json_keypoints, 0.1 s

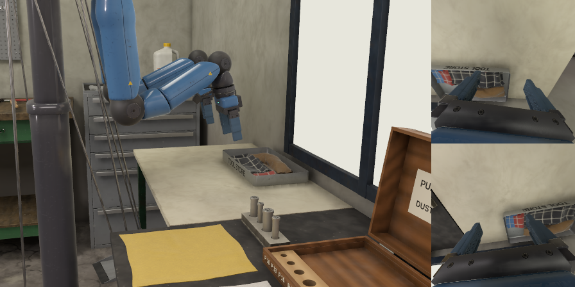R 430 -134 985, 20 0 -98, 0 100 0, 94. L 442 193 977, 18 -1 -98, 14 99 2, 94. Base. Camera -31 -1522 1289, 27 93 -23, 96 -28 1
{"right": {"points": [405.5, -134.6, 1102.3, 430.1, -191.1, 984.6, 429.7, -77.1, 985.1]}, "left": {"points": [419.8, 193.2, 1095.2, 449.8, 249.0, 978.4, 433.9, 136.2, 976.0]}, "base": [0.0, 0.0, 0.000]}

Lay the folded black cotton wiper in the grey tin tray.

{"right": {"points": [391.8, -143.9, 1111.2, 416.7, -200.7, 993.7, 416.4, -86.7, 993.9]}, "left": {"points": [397.2, 191.8, 1108.6, 424.4, 248.4, 991.5, 417.5, 134.6, 990.5]}, "base": [0.1, 0.0, 0.000]}
